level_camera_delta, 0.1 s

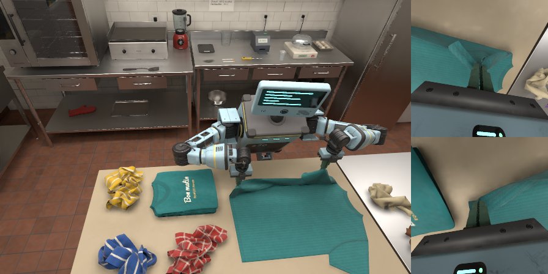R 209 1083 851, -1 100 2, 99 0 11, 3. L 663 991 897, 0 100 3, 99 0 10, 4. Base. Camera 2004, 2 67 75, 100 -3 0

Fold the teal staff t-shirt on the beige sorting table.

R501504488509500501497 L504507472509499501502
